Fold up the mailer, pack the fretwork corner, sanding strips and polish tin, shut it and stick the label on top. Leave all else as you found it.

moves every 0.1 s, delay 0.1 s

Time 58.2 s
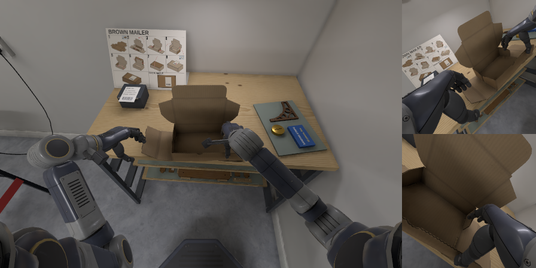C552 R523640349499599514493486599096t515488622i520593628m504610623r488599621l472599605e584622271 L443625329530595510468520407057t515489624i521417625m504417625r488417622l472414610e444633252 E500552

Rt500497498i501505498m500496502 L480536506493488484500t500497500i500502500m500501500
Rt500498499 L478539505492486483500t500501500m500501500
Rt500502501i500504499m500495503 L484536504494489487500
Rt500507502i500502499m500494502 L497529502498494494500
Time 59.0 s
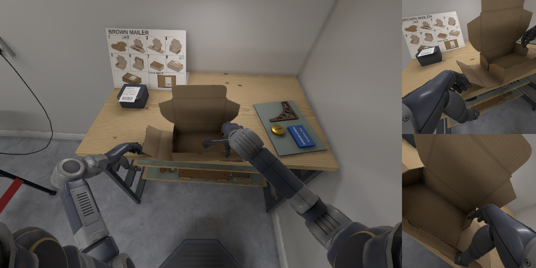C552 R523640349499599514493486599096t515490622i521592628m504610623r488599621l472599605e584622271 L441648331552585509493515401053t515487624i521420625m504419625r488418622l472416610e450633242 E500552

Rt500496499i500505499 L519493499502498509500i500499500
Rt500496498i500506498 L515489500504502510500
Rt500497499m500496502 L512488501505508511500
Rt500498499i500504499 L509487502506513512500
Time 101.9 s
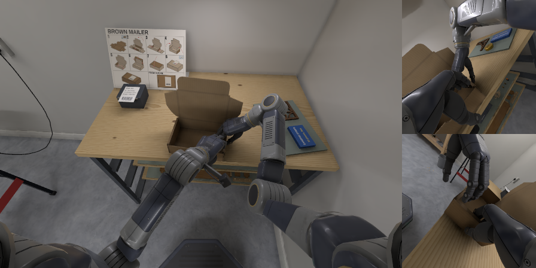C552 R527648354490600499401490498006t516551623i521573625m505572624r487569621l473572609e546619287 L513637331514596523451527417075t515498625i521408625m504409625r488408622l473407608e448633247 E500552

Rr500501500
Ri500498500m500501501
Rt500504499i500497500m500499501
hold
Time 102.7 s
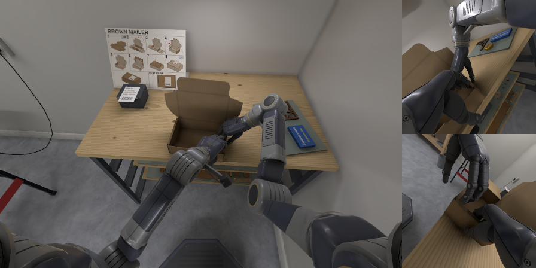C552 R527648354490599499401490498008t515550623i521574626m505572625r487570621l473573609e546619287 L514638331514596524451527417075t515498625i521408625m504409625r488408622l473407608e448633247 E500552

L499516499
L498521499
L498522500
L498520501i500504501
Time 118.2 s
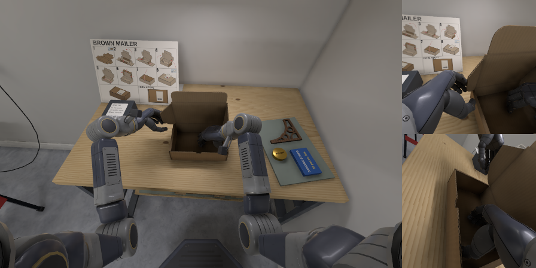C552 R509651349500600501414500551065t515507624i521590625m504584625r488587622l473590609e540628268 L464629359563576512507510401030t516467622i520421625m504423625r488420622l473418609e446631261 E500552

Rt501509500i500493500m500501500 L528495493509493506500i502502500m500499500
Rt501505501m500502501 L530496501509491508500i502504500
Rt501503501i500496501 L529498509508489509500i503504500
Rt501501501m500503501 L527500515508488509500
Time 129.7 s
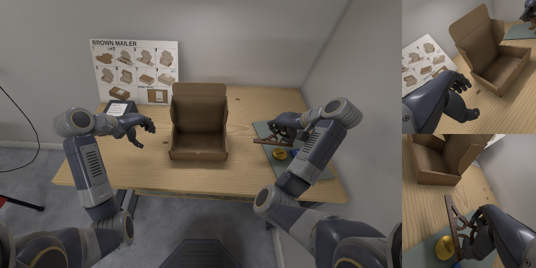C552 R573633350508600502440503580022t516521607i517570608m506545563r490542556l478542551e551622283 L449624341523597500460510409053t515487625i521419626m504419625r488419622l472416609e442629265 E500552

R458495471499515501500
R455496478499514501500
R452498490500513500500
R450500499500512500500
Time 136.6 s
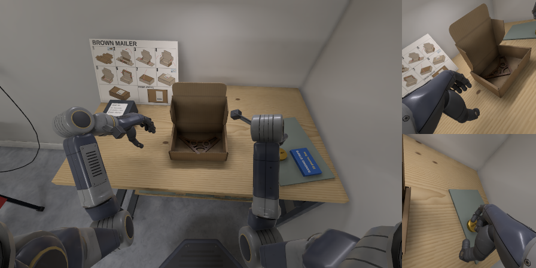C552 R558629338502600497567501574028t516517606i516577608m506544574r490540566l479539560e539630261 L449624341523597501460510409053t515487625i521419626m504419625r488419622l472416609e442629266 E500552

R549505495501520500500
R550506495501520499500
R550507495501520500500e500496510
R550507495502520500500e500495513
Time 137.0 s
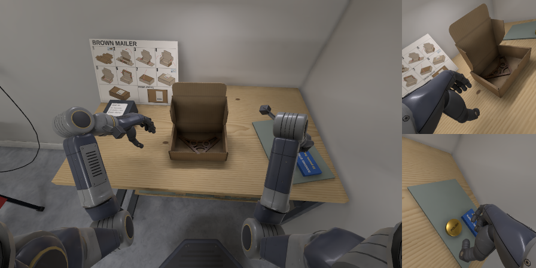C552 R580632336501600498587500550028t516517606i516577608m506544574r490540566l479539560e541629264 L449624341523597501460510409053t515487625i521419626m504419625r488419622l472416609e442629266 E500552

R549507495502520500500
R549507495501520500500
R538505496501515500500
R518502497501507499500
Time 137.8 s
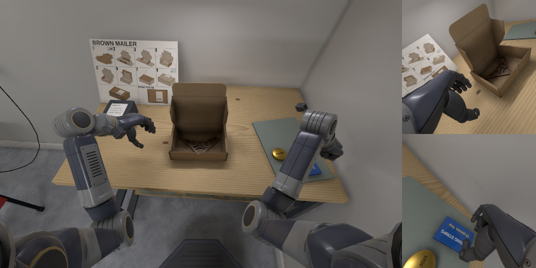C552 R603636335500600500598500519028t516517606i516577608m506544574r490540566l479539560e542626273 L449624341523597501460510409053t515487625i521419626m504419625r488419622l472416609e442629265 E500552

R500500500
Rt500498504i500503506m500500505
Rt503491512i501512514m499504522
Rt500482517i503522516m498526543
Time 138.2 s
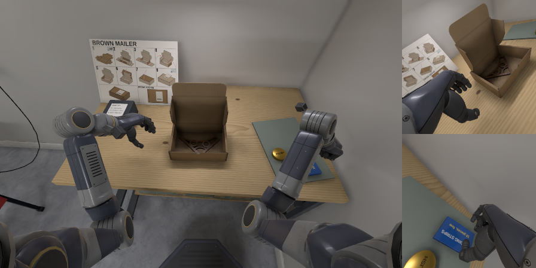C552 R603636335500600500598500519031t517516609i516579612m506543578r490540566l479539560e542626273 L449624341523597500460510409053t515487625i521419626m504419625r488419622l472416609e442629265 E500552

Rt496477512i506522509m500551543
Rt498482504i506511502m501554525
Rt499490499i505505500m502533506
Rt500495499m501516500
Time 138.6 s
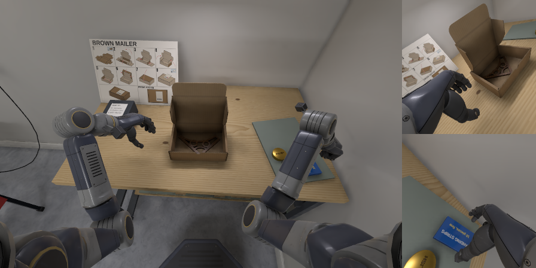C552 R603636335500600500598500519094t515491624i522603625m506597626r490540566l479539560e542626273 L449624341523597501460510409053t515487625i521419626m504419625r488419622l472416609e442629265 E500552

Ri501502500
Ri500501500
hold
hold
R500513500t500509501i500496501m500496499
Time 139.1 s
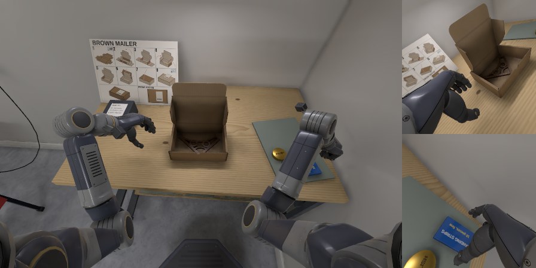C552 R603636335500600500598500519096t515488623i524606624m506606626r490540566l479539560e542626273 L449624341523597501460510409053t515487625i521419626m504419625r488419622l472416609e442629265 E500552

R499525501t500516501i500488501m500488499
R499525500t500515501i500487501m500488500
R500518500t500513500i500489500m500487500
R500515499t500514500i500489500m500487500
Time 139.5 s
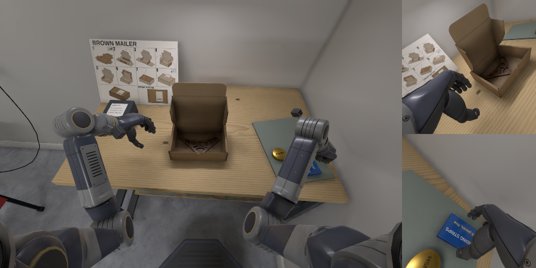C552 R603644336500600500598500519078t515502624i524594626m506596625r490540566l479539560e543628269 L449624341523597500460510409053t515487625i521419626m504419625r488419622l472416609e442629265 E500552

R500514499t500507500i500489500m500488500
R501509498t500502500i500494500m500494500
R501508498t501510500i500499500m500498500l500500499
Rt501514500r500500498l500500498
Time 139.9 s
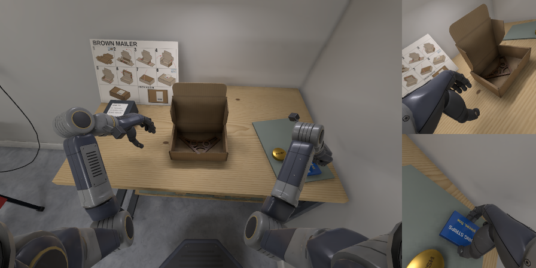C552 R603649336500600501598500519066t515506624i524587626m506587625r490540566l479539560e544629267 L449624341523597501460510409053t515487625i521419626m504419625r488419622l472416609e443629266 E500552

Rt501516500i499498500m500497500r500500497l501500497
R500501499t501516499i499496500m500495499r500500497
Rt501516499m500494499r500500497l501500497
Rt501516499i500494500m500493499r500500497
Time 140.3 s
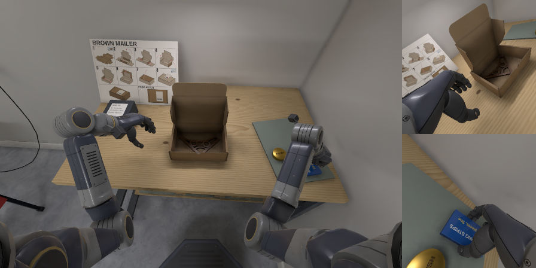C552 R603649336500600500598500519065t515508624i524588625m506588625r490540563l479539557e544629266 L449624341523597501460510409053t515487625i521419626m504419625r488419622l472416609e442629266 E500552

Rt501517498i500493500m500492499r500500497l500500498
Rt501519498l500501498
Rt501520498i499492500m500491499r500501498
R501499499
R501496499t502521498r500501498l500501498
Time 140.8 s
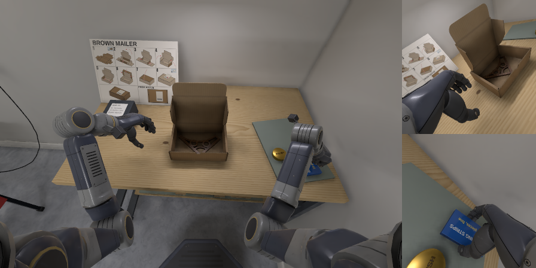C552 R603649336500600500598500519065t515508624i524588625m506588625r490541559l479540553e544629266 L449624341523597501460510409053t515487625i521419626m504419625r488419622l472416609e442629266 E500552

R501490499
R500483499
R499471499r499501499l500501499
R496462499500498500500
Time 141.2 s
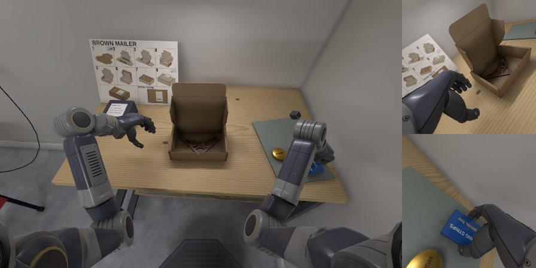C552 R603644336500600500598500519064t515509624i523588625m506588625r490541557l479541552e543629268 L449624341523597500460510409053t515487625i521419626m504419625r488419622l472416609e442629265 E500552

R483466500500492500500
R469476501500485500500t501520498r500501499
R460486502500480500500
R457493502500478500500
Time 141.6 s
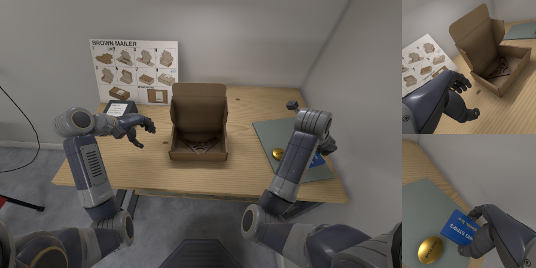C552 R594631336500600500594500534064t515509624i523588625m506588625r490542556l478542551e542627271 L449624341523597500460510409053t515487625i521419626m504419625r488419622l472416609e442629265 E500552

R456496502500478500500
R456496502500478500500
R456495502500478501500
R456495502499478501500
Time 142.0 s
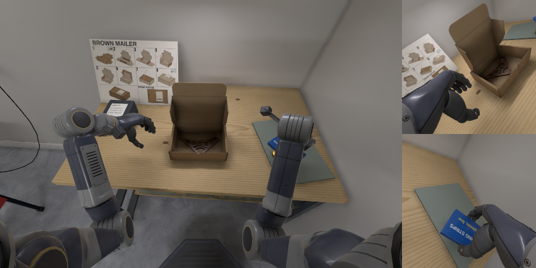C552 R574630337501600500577499563064t515509624i523588625m506588625r490543556l478542551e541630263 L449624341523597500460510409053t515487625i521419626m504419625r488419622l472416609e442629266 E500552

R455496503500479500500
R453498504500479500500
R452499504500481501500
R451499504500482501500e492499499
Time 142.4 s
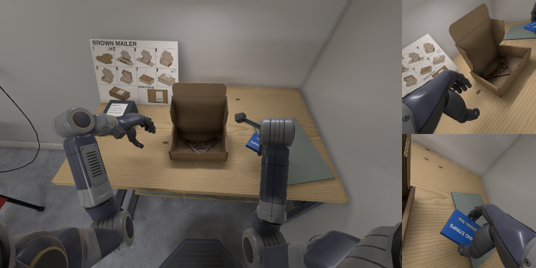C552 R554628338501600500553500585064t515509624i523588625m506588625r490543556l478542551e541631260 L449624341523597500460510409053t515487625i521419626m504419625r488419622l472416609e442629266 E500552

R450500505500483501500
R450500506500483500500
R451501505500483500500
R452501505500483501500
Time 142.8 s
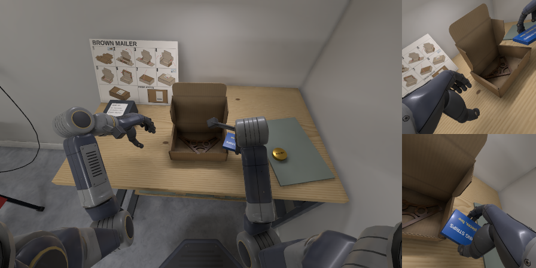C552 R532629340501600500529500596064t515509624i523588625m506588625r490543556l478542551e538630260 L449624341523597500460510409053t515487625i521419626m504419625r488419622l472416609e442629266 E500552

R452500505500484501500
R453500506500485501500
R457501511501488500500
R462502516501492500500
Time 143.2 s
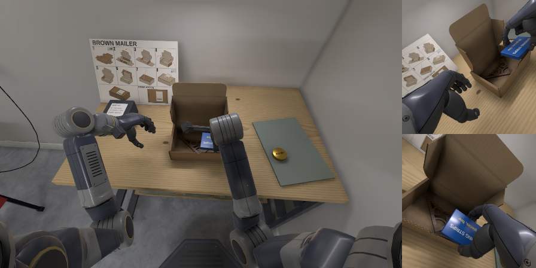C552 R511629343500600500506500600064t515509624i523588625m506588625r490543556l478542551e534628262 L449624341523597501460510409053t515487625i521419626m504419625r488419622l472416609e442629266 E500552

R467503520t500520498i500491500m500490499
R473502520
R485501512
R496500503
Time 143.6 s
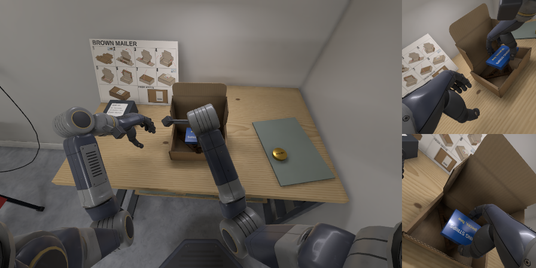C552 R497630351501600500501500600064t514509624i524588625m506588625r490543556l478542551e528624268 L449624341523597500460510409053t515487625i521419626m504419625r488419622l472416609e442629265 E500552

R501499499
hold
hold
hold
R501512504
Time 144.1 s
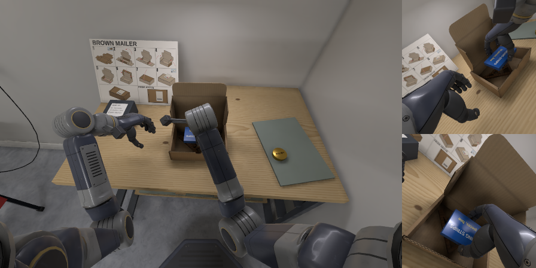C552 R496631351500600500501500600064t514509624i524588625m506588625r490543556l478542551e527624269 L449624341523597501460510409053t515487625i521419626m504419625r488419622l472416609e442629266 E500552

R502525508
R502533506
R501535501
R501529499
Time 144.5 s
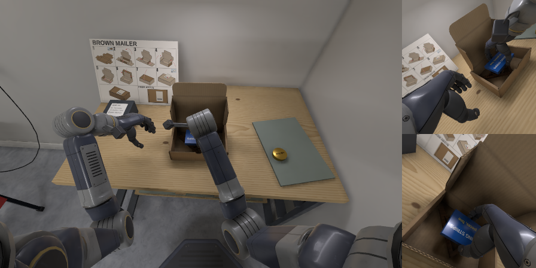C552 R497640354501600500501500600064t514509624i524588625m506588625r490543556l478542551e529625267 L449624341523597500460510409053t515487625i521419626m504419625r488419622l472416609e442629265 E500552

R500518499
R500508499
hold
R501501498500499500500
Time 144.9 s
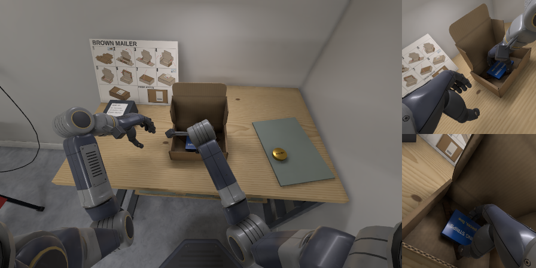C552 R496649354500600500501500600064t514509624i524588625m506588625r490543556l478542551e532627264 L449624341523597501460510409053t515487625i521419626m504419625r488419622l472416609e442629266 E500552

Rt502520498
hold
Rt502515499i499494500m499492499
Rt500505500i500498500m500497500
R501497499t500499500i500501500m500501500
R501484498t500498500i500502500m500502500e492496504
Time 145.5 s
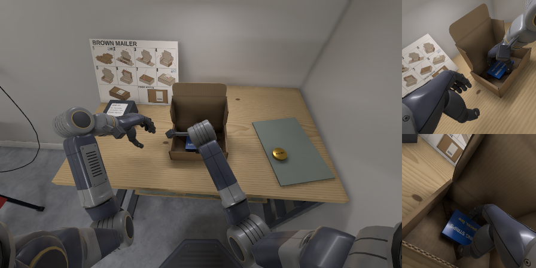C552 R496649354500600501500499600065t514508624i524589625m506588625r490543556l478542551e532627264 L449624341523597501460510409053t515487625i521419626m504419625r488419622l472416609e442629266 E500552

R501469498t500497500i500503500m500503500
R502458494t500496500i500504500m500504500
R506458487t500490500i500507500m500508500r500500503l500498504
R513471473i500505500m500505500r500499504l500499503
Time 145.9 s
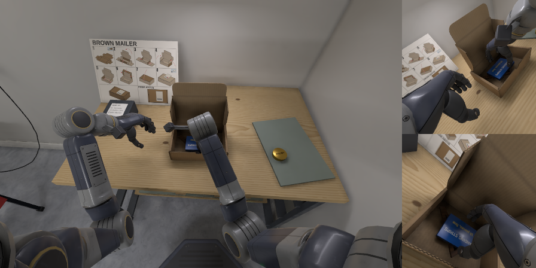C552 R497638353500600500500500600073t514505624i524592625m506592625r490543556l478542551e529625266 L449624341523597500460510409053t515487625i521419626m504419625r488419622l472416609e442629265 E500552

R521486462t501495500i500502500r500498507l501498506
R534495471499499500500l501499504
R546499487499498500500r500501503l500500503
R552501495499498500500r500500502l500500502
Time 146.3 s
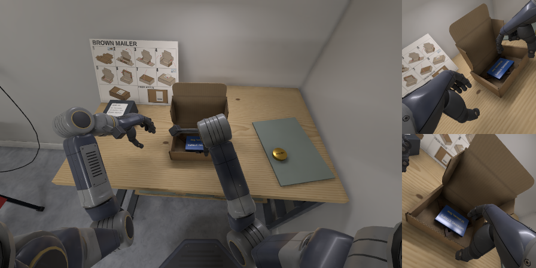C552 R506629341500600501500499600086t515496624i524597625m506597625r490541563l479539557e533628262 L449624341523597501460510409053t515487625i521419626m504419625r488419622l472416609e442629266 E500552

R552500496500498500500r500500502
R551499495500497500500
R551499495500497500500r500499501l500500501
R551499495500498500500
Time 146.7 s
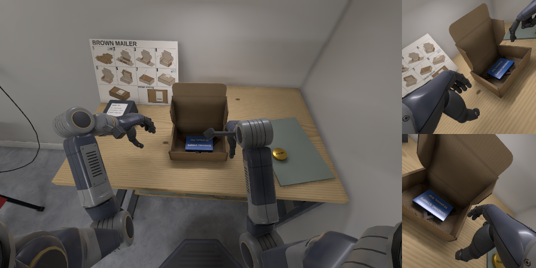C552 R528629340500600500496500600086t515496624i524597625m506597625r490541565l478539559e541631258 L449624341523597500460510409053t515487625i521419626m504419625r488419622l472416609e442629265 E500552

R551500495500498500500
R550501497500497500500
R550502498500497499500
R550506501500497499500e502497514
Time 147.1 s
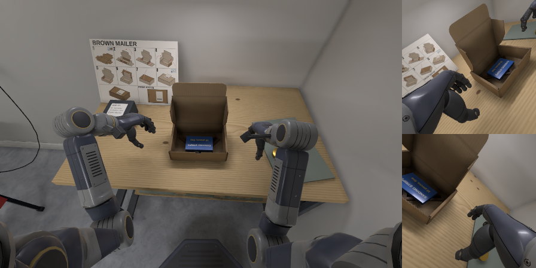C552 R551629339499600500492500600086t515496624i524597625m506597625r490540566l478539560e544631259 L449624341523597501460510409053t515487625i521419626m504419625r488419622l472416609e442629266 E500552

R549509503500496500500
R548512505500495500500
R545512506500495500500
R528507504
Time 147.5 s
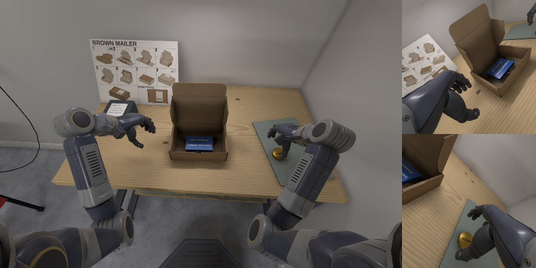C552 R572633341500600500486500599086t515496624i524597625m506597625r490540566l478539560e546630266 L449624341523597500460510409053t515487625i521419626m504419625r488419622l472416609e442629266 E500552

hold
hold
hold
R499500499
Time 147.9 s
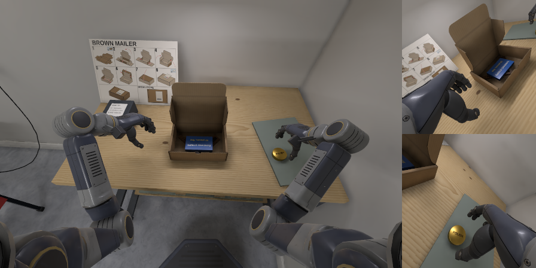C552 R579635343499600500483500599086t515496624i524597625m506597625r490540566l478539560e548628270 L449624341523597501460510409053t515487625i521419626m504419625r488419622l472416609e442629265 E500552

R500503499t500505500i500495500m500495500
R501513499t500513500i500488500m500488500
R501523499t500513500i500488500m500488500
R500523499t500512500i500488500m500488500
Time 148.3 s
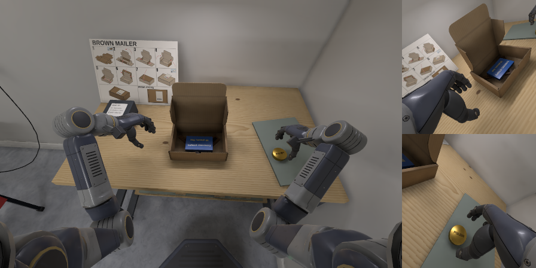C552 R579638343500600500483500599074t515502624i524591625m506591625r490540566l478539560e548629268 L449624341523597500460510409053t515487625i521419626m504419625r488419622l472416609e442629265 E500552

R500519499t500511500i500488500m500488500
R500516499t500501500i500499500m500499500
R500514499t500505500i500498500m500498500r500500499l501500499
R500510498t500507499i499497499m500497499r500500497l501500497
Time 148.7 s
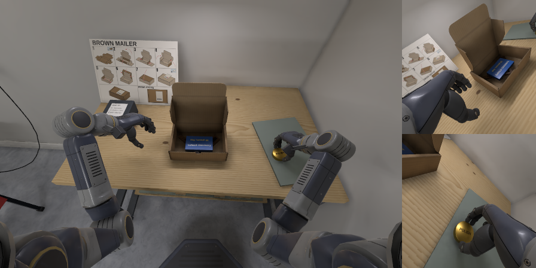C552 R579646343500600500483500599048t515515624i524578625m506578625r490540566l478539560e548631262 L449624341523597501460510409053t515487625i521419626m504419625r488419622l472416609e442629266 E500552

Rt500509499i499494499
Rt500509499i499494499m500494499r500500497l500500497
Rt501511499i499494500r500500497
Rt501512499i499493500m500494499r500500497l501501498
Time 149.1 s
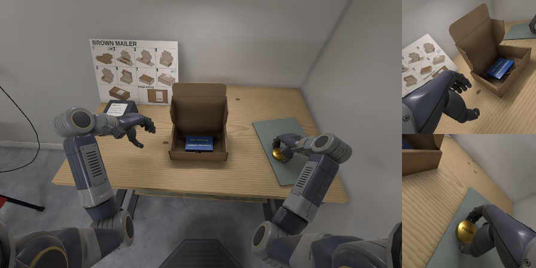C552 R579649343500600500483500599050t515514624i524579625m506579625r490540562l479539556e548631261 L449624341523597500460510409053t515487625i521419626m504419625r488419622l472416609e442629266 E500552

Rr500500497l501501498
hold
Rr500501497l500500498
hold
hold
